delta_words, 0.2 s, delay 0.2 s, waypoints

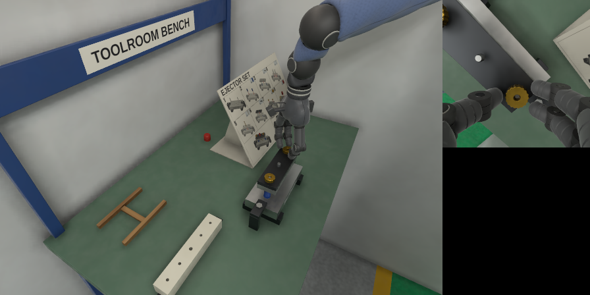R 199 510 627, 1 100 -1, -20 1 98, 34, tips 0 -29 176, 15 28 178, -15 28 178. Base. Camera 655, -1 63 78, 100 1 0

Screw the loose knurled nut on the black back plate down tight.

R left 1 near 1 cw 1 close 6t500504500i500496500m500495500 B500500500
